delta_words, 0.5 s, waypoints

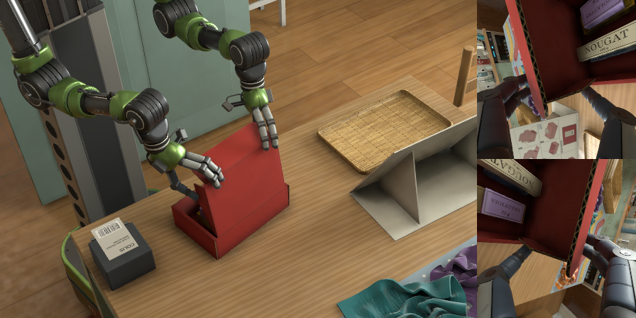R -152 1091 1083, 68 69 -24, 65 -72 -23, 76, tips 0 -47 146, 12 47 147, -12 46 147. L -6 1091 1218, 19 69 -70, -17 72 67, 76, tips 0 47 145, 12 -47 146, -12 -46 146. Base. Camera 1293, -5 68 73, 100 7 0

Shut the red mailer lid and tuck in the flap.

R left 16 down 9 away 11 tipnear 1 tipright 4 close 51t500525497i500479498m500479498 L left 11 down 9 away 17 tipnear 4 ccw 1 close 34t500481498i500515499m500515499 B500500500
